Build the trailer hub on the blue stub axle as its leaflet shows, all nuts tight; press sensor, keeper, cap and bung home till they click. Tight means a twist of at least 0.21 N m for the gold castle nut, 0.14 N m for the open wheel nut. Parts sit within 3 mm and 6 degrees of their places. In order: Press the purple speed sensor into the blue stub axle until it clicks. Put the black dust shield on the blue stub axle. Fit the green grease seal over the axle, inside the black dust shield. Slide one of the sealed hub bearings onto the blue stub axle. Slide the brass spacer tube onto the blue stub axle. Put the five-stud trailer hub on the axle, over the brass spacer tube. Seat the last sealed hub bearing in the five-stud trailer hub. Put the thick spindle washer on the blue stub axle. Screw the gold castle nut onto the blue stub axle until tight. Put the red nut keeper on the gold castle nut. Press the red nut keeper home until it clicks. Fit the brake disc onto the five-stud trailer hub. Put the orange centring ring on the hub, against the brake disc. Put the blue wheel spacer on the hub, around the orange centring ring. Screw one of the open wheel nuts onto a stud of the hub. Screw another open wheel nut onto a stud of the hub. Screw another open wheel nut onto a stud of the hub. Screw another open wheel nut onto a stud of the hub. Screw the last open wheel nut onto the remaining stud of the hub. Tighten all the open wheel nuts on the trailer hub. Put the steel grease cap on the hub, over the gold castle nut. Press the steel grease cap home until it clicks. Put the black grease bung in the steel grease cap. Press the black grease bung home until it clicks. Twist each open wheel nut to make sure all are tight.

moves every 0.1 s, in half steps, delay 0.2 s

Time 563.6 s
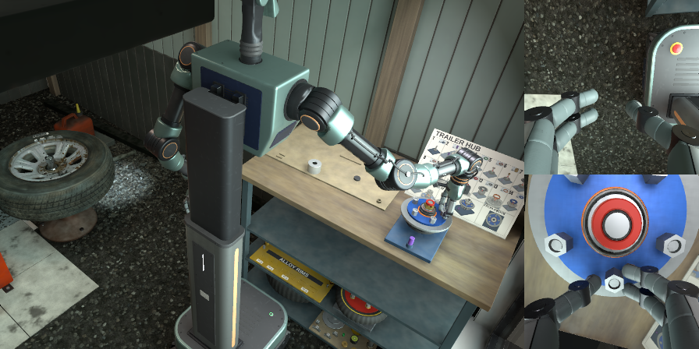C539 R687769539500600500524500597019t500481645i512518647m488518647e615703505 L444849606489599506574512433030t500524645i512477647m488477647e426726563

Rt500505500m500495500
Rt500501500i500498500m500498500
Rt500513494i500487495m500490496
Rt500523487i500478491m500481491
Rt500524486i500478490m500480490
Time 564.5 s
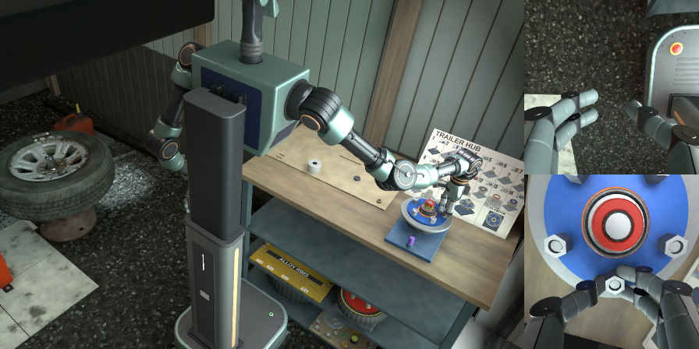C539 R687769539500600500524500597007t500488644i512514646m488512646e615703505 L444849606489599506574512433030t500524645i512477647m488477647e426726563

R498496500500524500500m500478489
R498496500500526500500t500528483i500476489
R498496500500528500500t500529482i500476488m500477488
R498496502500526500500t500530481i500474487m500476488
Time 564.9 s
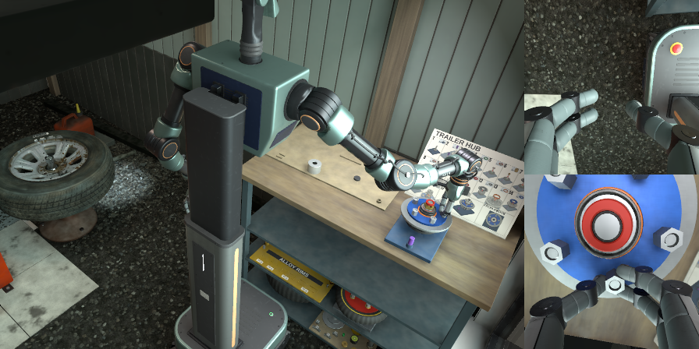C539 R686769539500600500538500593007t500488644i512513646m488512646e615703505 L444849606489599506574512433030t500524645i512477647m488477647e426726563

R498496502500528500500t500531480m500475487
R498496500500526498500t500533478i500472486m500474486
R498496500500516498500
R498494500500506500500i500473485m500474486
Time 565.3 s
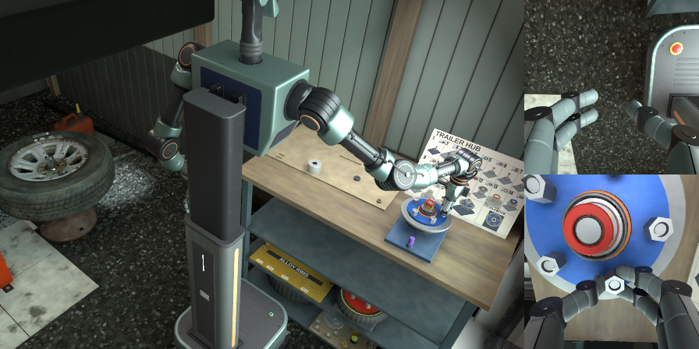C539 R686769540500600500556500583005t500490644i512512646m488511646e615703505 L444849606489599506574512433030t500524645i512477647m488477647e426726563

hold
hold
R498496500498510500500
R498496500498518500500
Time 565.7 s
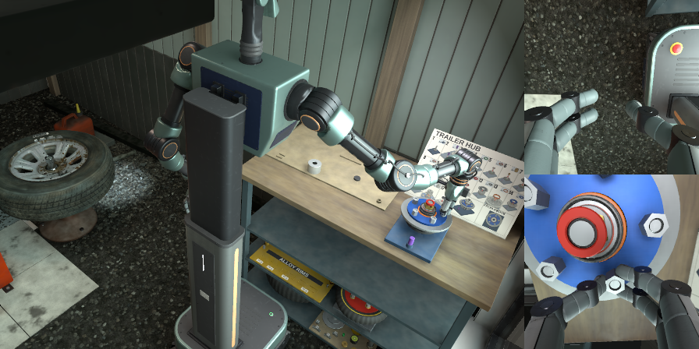C539 R686769540500600501559499580005t500489644i512513646m488511646e615703505 L444849606489599506574512433030t500524645i512477647m488477647e426726563

R498496500498514500500
hold
hold
R498496500500510500500
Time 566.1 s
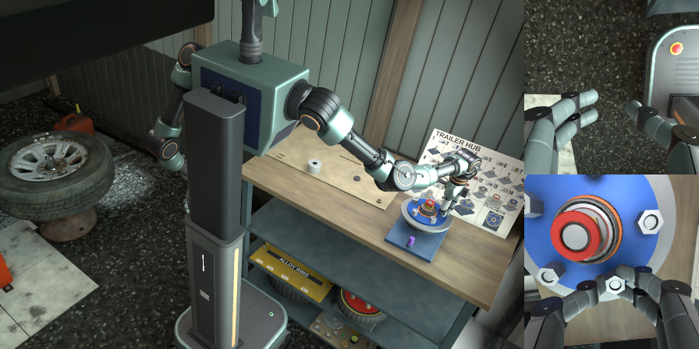C539 R686769540500600501566499575006t500489644i512513646m488512646e615703505 L444849606489599506574512433030t500524645i512477647m488477647e426726563

R498496500500518500500
R498496498498516500500
hold
hold
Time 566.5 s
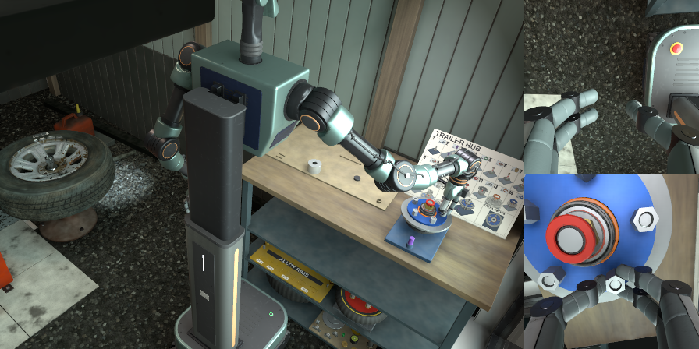C539 R686769540500600501572499569006t500489644i512513646m488512646e615703504 L444849606489599506574512433030t500524645i512477647m488477647e426726563

hold
Rt500529481i500474487m500476487
Rt500514493i500488495m500488495
Rt500499500i500501500m500501500
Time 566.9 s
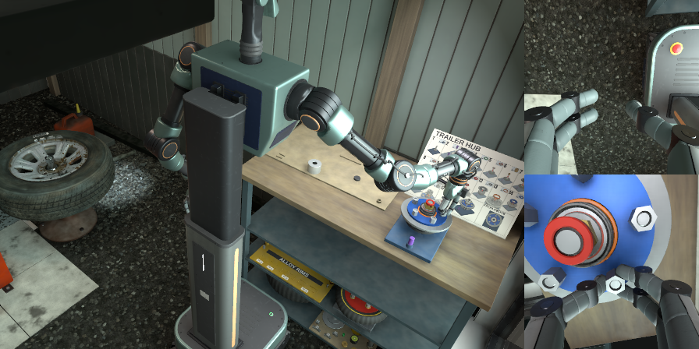C539 R686769540500600500573499568006t500489644i512513646m488512646e615703505 L444849606489599506574512433030t500524645i512477647m488477647e426726563

Rt500497500i500502500m500502500
Rt500496500i500504500m500504500
Rt500496500i500504500m500505500
Rt500495501i500505500m500506500
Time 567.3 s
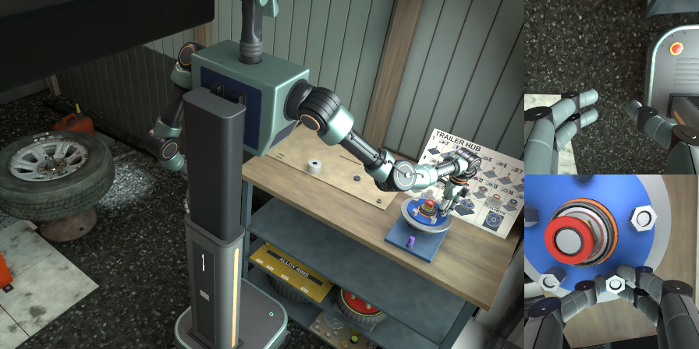C539 R686769540500600500573500568009t500487644i512514646m488513646e615703505 L444849606489599506574512433030t500524645i512477647m488477647e426726563

Rt500495501
Rt500496501
Rt500497501m500502501
hold
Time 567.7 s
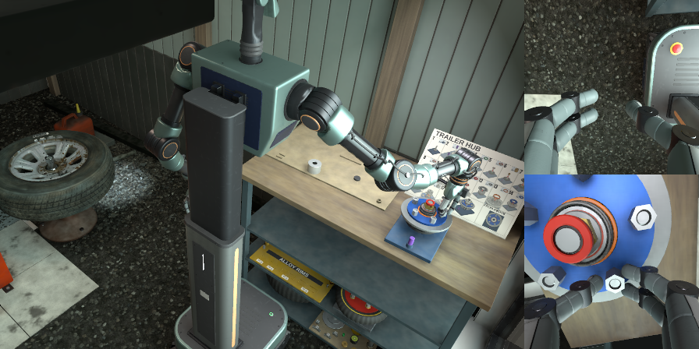C539 R686769540500600500573500568020t500482645i512519646m488518646e615703505 L444849606489599506574512433030t500524645i512477647m488477647e426726563

hold
R498496500t500499500
R498486500500494500500
R498472498500488500500
R498474498500470500500
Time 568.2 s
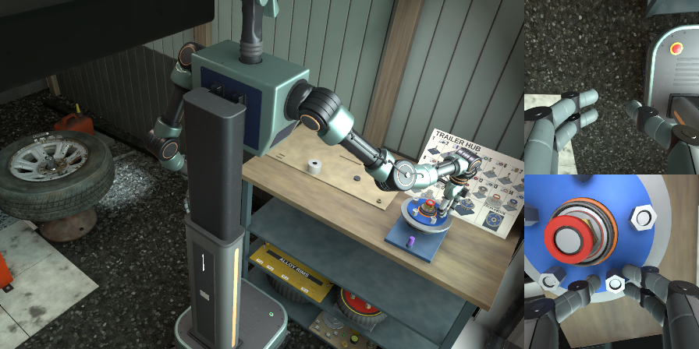C539 R686769540500600500573500568023t500479645i512520646m488520647e615703505 L444849606489599506574512433030t500524645i512477647m488477647e426726563

R500486498502452500500
R498494500502440500500
R500496500500436500500
R500498500500434500500
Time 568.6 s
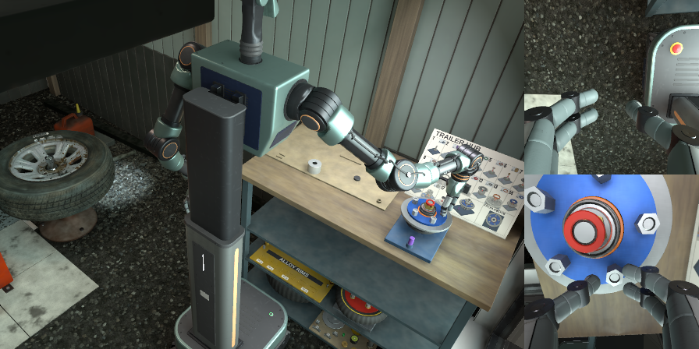C539 R686765540500600500557500582024t500479645i512520646m488520647e615702504 L444849606489599506574512433030t500524645i512477647m488477647e426726563

R498498500500436500500
R498498498500434500500
R498498498500436500500
R500508500500450500500
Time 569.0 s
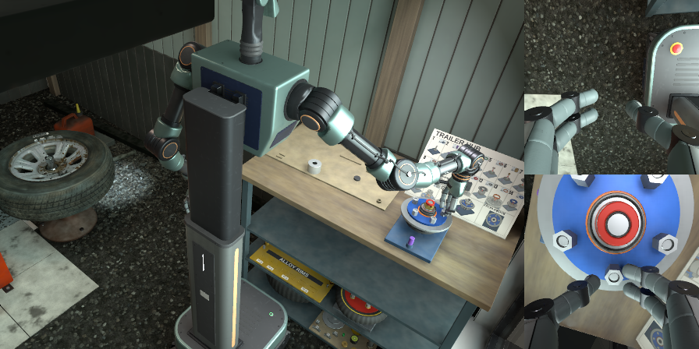C539 R687765540500600500514500599024t500479645i512520646m488520647e616702504 L444849606489599506574512433030t500524645i512477647m488477647e426726563

R498520500500472498500
R498520498500488498500
R498508498500496500500
hold
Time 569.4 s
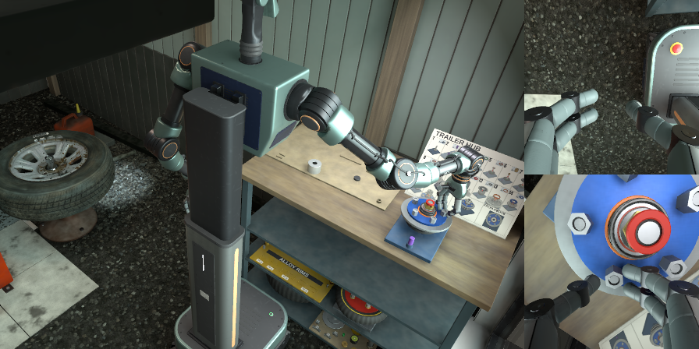C539 R687768540500600500479500598024t500479645i512520646m488520647e616703506 L444849606489599506574512433030t500524645i512477647m488477647e426726563

hold
Rt500501500i500499500m500498500
R496498501500502498500t500510500i500496500m500494500
hold
Rt500505500i500496500m500494500
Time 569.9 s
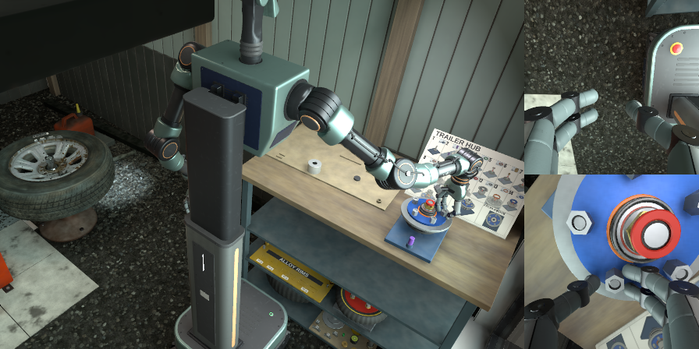C539 R687769540500600500477500597023t500479645i512520646m488520647e615703506 L444849606489599506574512433030t500524645i512477647m488477647e426726563

Rt500499500i500495500m500494500
Rt500507497i500495499m500494498
Rt500523489i500485494m500485493
Rt500534480i500476488m500475487
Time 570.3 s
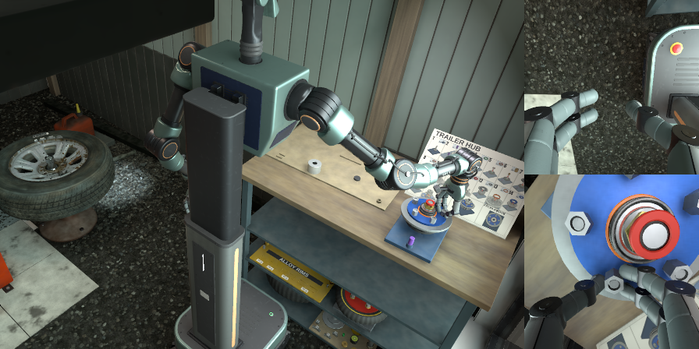C539 R687769540500600500478500597013t500485646i512516647m488514647e615703506 L444849606489599506574512433030t500524645i512477647m488477647e426726563

Rt500531480i500476487m500475486
Rt500529482i500477488m500476487
R498496498500502500500t500527484i500479489m500478488
R498496500500514500500t500526485i500479490m500479489
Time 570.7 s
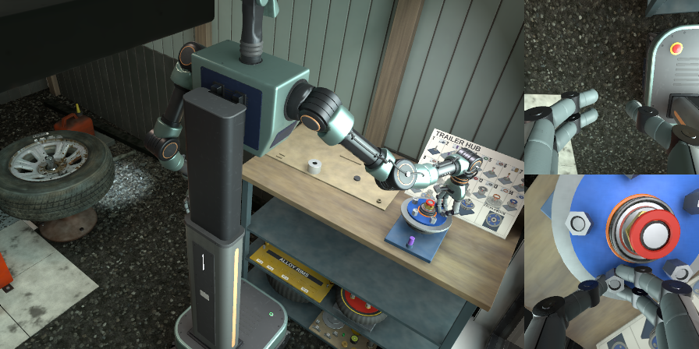C539 R687769540500600500478500597004t500490644i512513646m488511646e615703506 L444849606489599506574512433030t500524645i512477647m488477647e426726563

R498496500498526500500t500525485i500480490
R496496501498532498500t500525486
R496496501498532498500i500481491m500479490
R496496501500532500500
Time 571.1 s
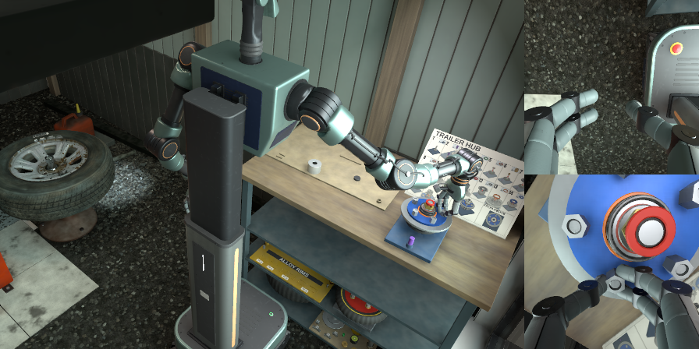C539 R687769540500600501487499599005t500490644i512513646m488511646e615703506 L444849606489599506574512433030t500524645i512477647m488477647e426726563

R498498500500532500500
R498498500500532500500t500523487i500481491
R498498500500534500500t500522488i500483492m500480491
R498498502498534500500t500521488m500482491
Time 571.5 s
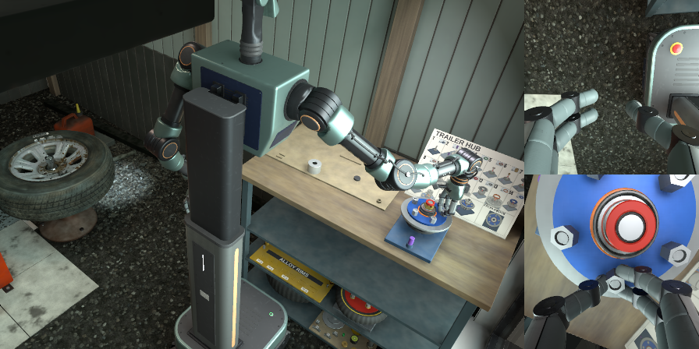C539 R687769540500600500510500600004t500491644i512513646m488511646e615703506 L444849606489599506574512433030t500524645i512477647m488477647e426726563

R498498502498534500500t500520489i500484493m500483492
R498498500498534500500t500519490i500486494
R498498500500534498500t500518490i500487494
R500500500498534498500t500519490i500489495m500484493
